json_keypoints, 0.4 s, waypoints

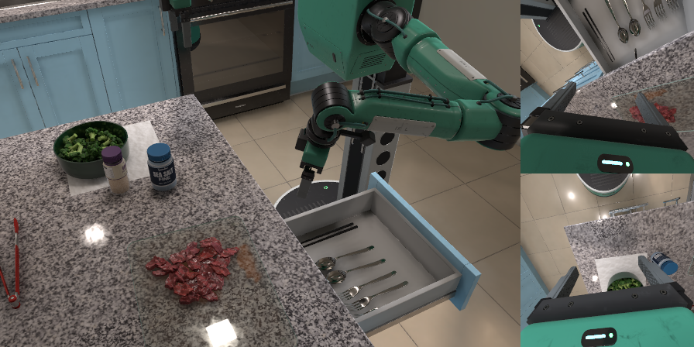R 574 -65 444, 0 0 -100, 0 100 0, 110. L 471 492 320, 2 -26 -97, 67 72 -18, 110. Camera 914 1174 994, -33 -69 -64, -90 43 0
{"right": {"points": [574.1, -65.0, 564.0, 573.9, -130.3, 444.1, 574.0, -0.3, 443.9]}, "left": {"points": [469.3, 523.1, 436.0, 514.9, 538.7, 308.3, 427.3, 445.6, 331.8]}}

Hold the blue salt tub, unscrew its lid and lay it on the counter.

{"right": {"points": [574.4, -65.4, 563.7, 574.2, -130.5, 443.8, 574.2, -0.5, 443.7]}, "left": {"points": [527.8, 442.7, 430.6, 586.0, 438.2, 307.2, 462.9, 398.1, 319.1]}}
